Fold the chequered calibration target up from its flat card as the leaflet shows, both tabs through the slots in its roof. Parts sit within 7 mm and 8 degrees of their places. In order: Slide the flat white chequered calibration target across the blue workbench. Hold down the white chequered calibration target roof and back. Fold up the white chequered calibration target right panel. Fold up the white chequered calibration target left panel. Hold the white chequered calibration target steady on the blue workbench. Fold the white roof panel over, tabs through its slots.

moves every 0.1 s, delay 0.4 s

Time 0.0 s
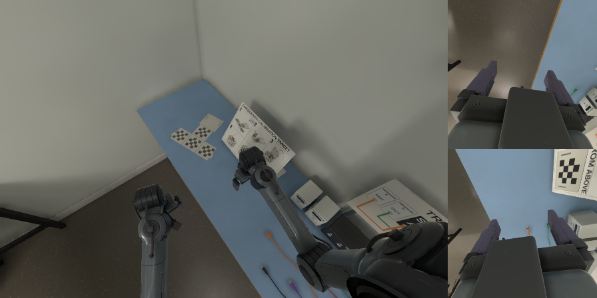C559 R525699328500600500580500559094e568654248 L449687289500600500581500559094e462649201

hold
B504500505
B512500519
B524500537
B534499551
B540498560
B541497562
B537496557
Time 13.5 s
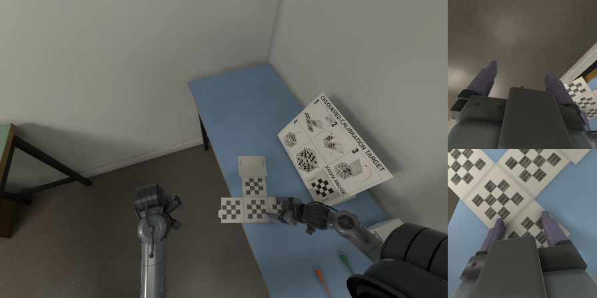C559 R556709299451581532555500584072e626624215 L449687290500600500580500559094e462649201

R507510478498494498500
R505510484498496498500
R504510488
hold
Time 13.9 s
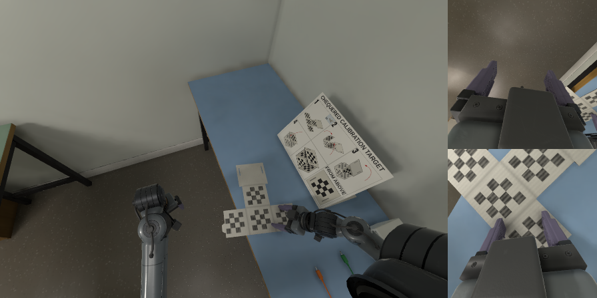C559 R558709289447581526544500590072e630618213 L449687290500600500580500559094e462649201

hold
R502491493
R502476494
R500477501
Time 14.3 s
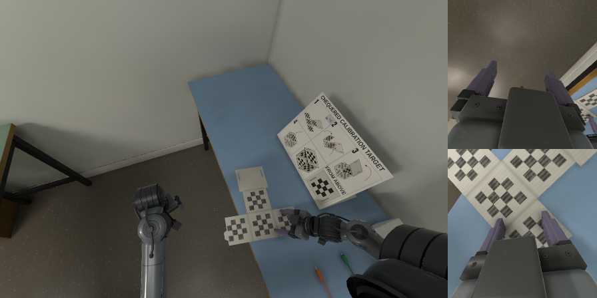C559 R559709288446581525542500591072e630617212 L449687290500600500580500559094e462649201

R499491503
hold
hold
hold
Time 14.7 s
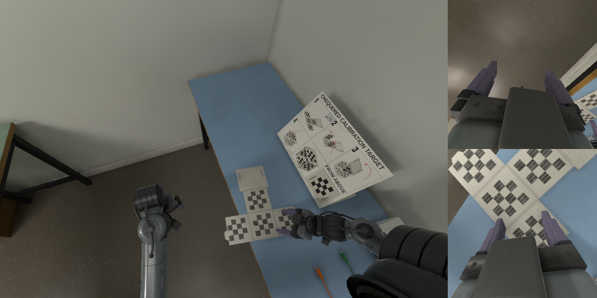C559 R560701287448582523541500591072e633613213 L450687289500600500580500559094e462649201

hold
B499500498
B499501493
B499502485
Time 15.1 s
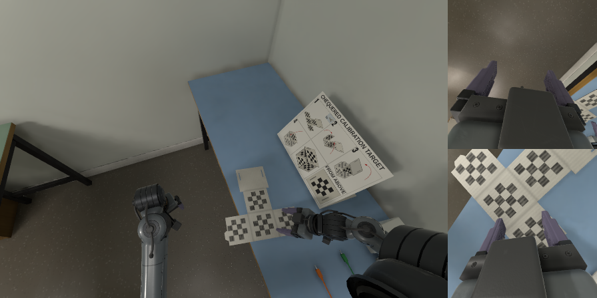C559 R559701287448582523541501591072e633613213 L449687289500600500580500559094e462649201

B499504476
B499505468
B499505461
B498506454
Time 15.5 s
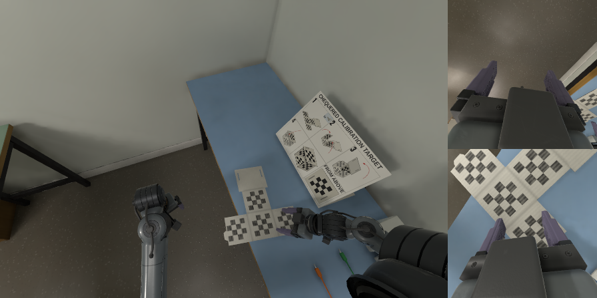C559 R559701287448582523541501591072e633613214 L449687289500600500580500559094e462649201

B498507448
B498508442
B497509436
R500500500 B497510431
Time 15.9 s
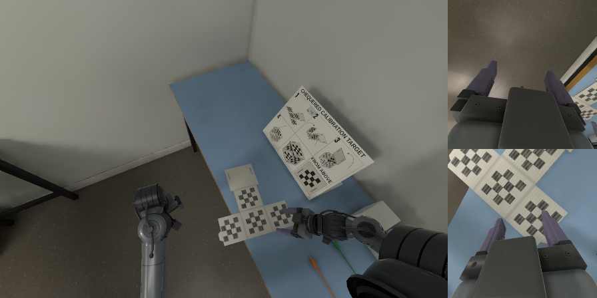C559 R559701287448582523541500591072e633613213 L449687289500600500580500559094e462649201

B497510428
B497511424
B497511421
B497511420
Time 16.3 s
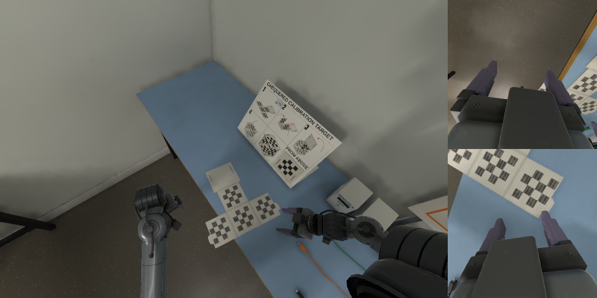C559 R560701286448582523541501591072e633613217 L450687289500600500580500559094e463649200

B497511419
B497512418
B497512419
B497511420
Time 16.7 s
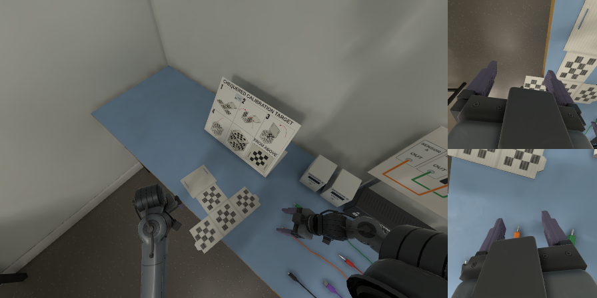C559 R560701287448582523541501591072e633613217 L449687289500600500580500559094e463649200

B497511422
B497511425
B498510430
B498509434
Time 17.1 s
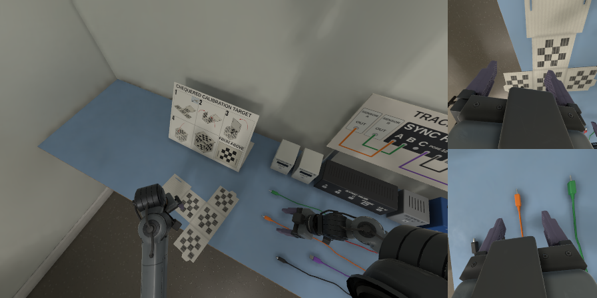C559 R560701286448582523541501591072e633613217 L449687289500600500580500559094e463649200

B498508438
B497508444
B498507451
B498506458
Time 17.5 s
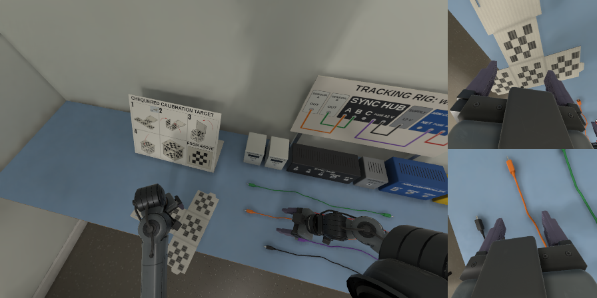C559 R559701287448582523541501591072e633613216 L449687289500600500580500559094e463649200

B499505464
B499504472
B499502480
B499501488
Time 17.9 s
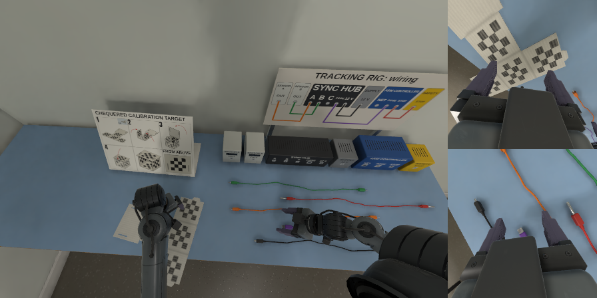C559 R560701286448582523541501591072e633613213 L449687289500600500580500559094e462649201

hold
hold
R498500500500500500460 L499499502501500501472
R493498502500499500460 L497493512504501504500
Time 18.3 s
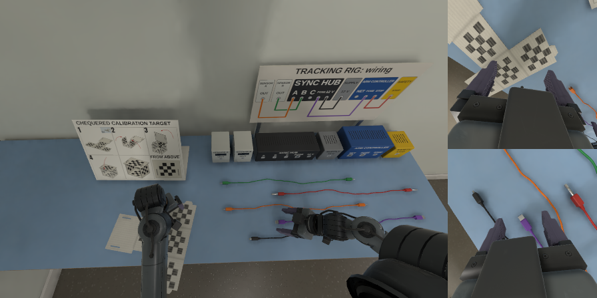C559 R560701286448582523541501591072e633613213 L449687289500600500580500559094e462649201

R486496503500499500460 L495486524508503509500
R477495506500499500500 L494477537513505514500
R470493507500498500460 L495470545517506517500
R465492508500497500460 L499466548520508518500
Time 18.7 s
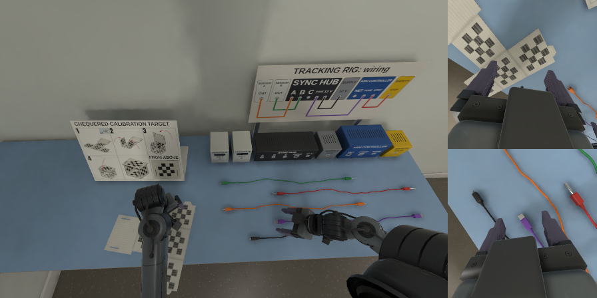C559 R558701287448582523541501591072e633613214 L449686291497600503581501559093e461648202

R463493508500497500464 L505465547521510517500
R460493508500497500500 L511466543521512516500
R458493509500497500500 L516468539521514515500
R455494511500497500500 L521474533521517514500
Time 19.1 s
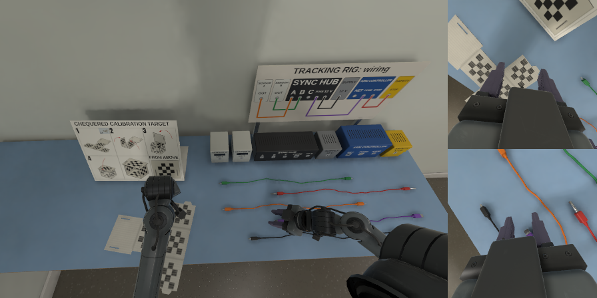C559 R544698290447582521538500593015e630620219 L448672312473591531586508551066e449644208

R452495511500496500500 L524481526519519512500
R449496510500496500500 L524493516516521509500
R448497511500496500500e460529527 L521504507512522508500
R447498511500496500500e457527526 L514517496507522506500
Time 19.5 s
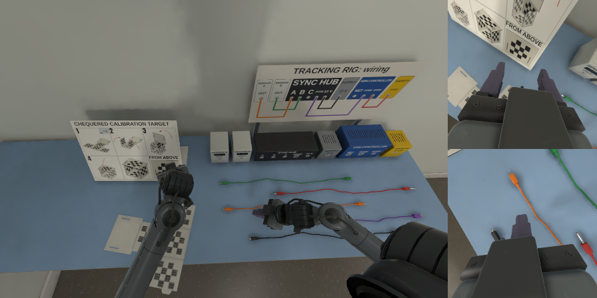C559 R527695294446582519534500594000e623632230 L454660327465572560592514537066e436636213

R446499511500496501500 L505526487503521503500
R448501511500496500500 L494535478498518501500
R452502510500497500500 L485538472494516500500e481502465
R456502509500497500500 L476538469492512499500e480497468
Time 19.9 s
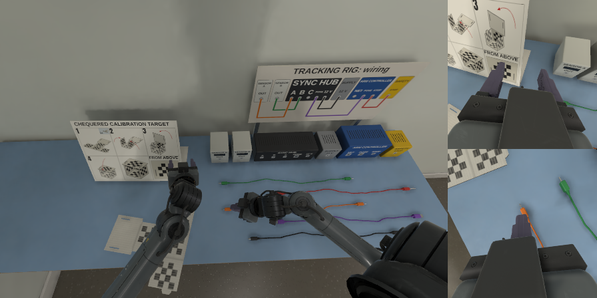C559 R505694299445582516528500596000e606645243 L463661331479556581597522510066e427633209

R460503508500497500500 L471535467490508498500e482495471
R465504508500497500500 L468532465489505497500e483494474
R468505508500498500500 L467529464488503497500e484492477
R468504507500498501500 L466526463488502497500
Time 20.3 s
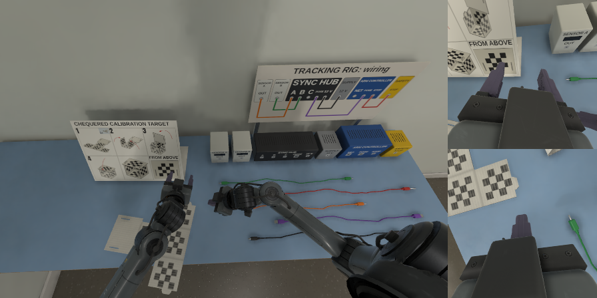C559 R483695303444582513523500597000e588651253 L457677320498561579596522486066e420634195

R470504507500498500500 L465523463488500497500
R471505506500498500500 L464521461488498497500
R472505506500498500500 L465518460488497496500
R472505506500498500500 L466516458487495496500
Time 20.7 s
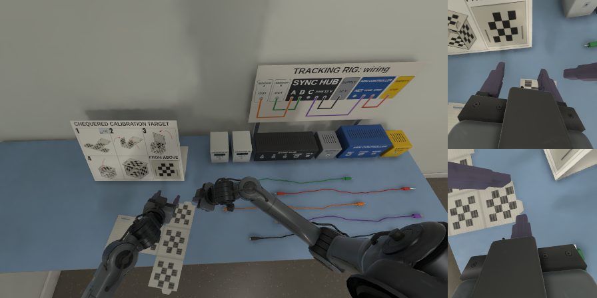C559 R466697307444582511519500598000e575652260 L441691302505575566596514477066e413631184

R473505506 L468514459488494496500
R479505505501499500500 L475510466491495497500e490489487
R486503503 L484506476493497498500
R494501502500499500500 L493503488496498499500
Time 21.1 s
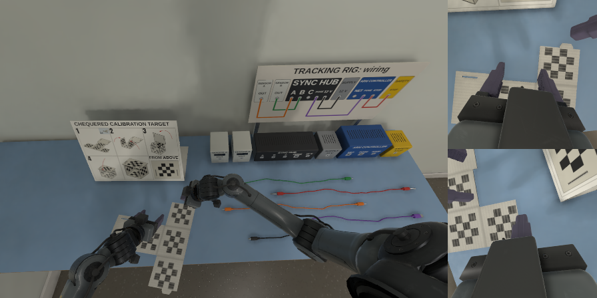C559 R454700310444582509516500599000e564651266 L425699284506585552598504481066e407627175

L498501498
hold
hold
R501515500 L502512501
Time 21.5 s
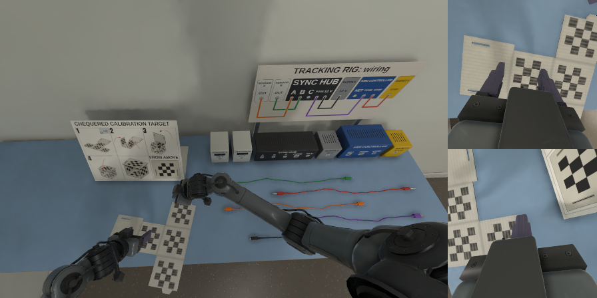C559 R448701311444582508514500599000e559650269 L419701275506589545599500486066e404623170

R503528500500500501500 L504524502
R504523500 L505524501500500499500
R502511499 L502515500
R498503497 L499507500
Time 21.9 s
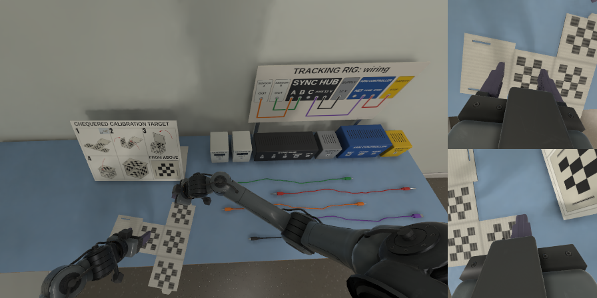C559 R449705311443582508514500599000e559650269 L419705275506589545599500486066e405624171

R498503495
R498503493
R498503492
R498500492
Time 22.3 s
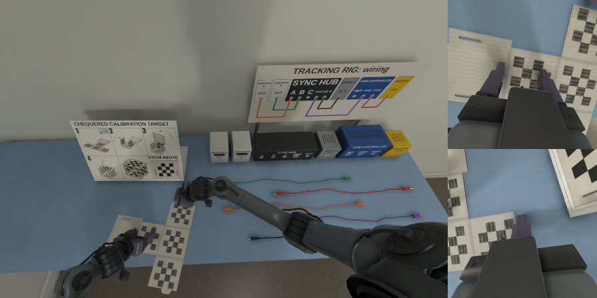C559 R450709311443582509515500599000e560650269 L421709276507589545599500486066e407626172

R498497493
R499492496
R499487496
R499482494
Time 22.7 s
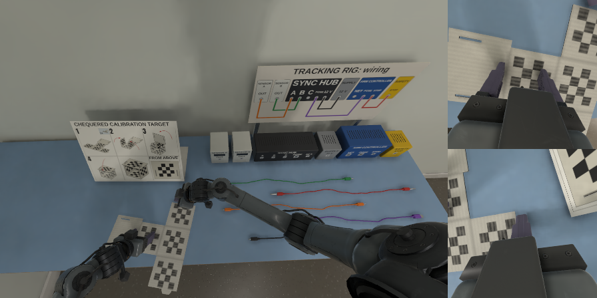C559 R449709309443582509515500599000e560650269 L421709276507589545599500486066e407626172

R498478492
R497476488 L499505499500500500500
R497474484
R496475478
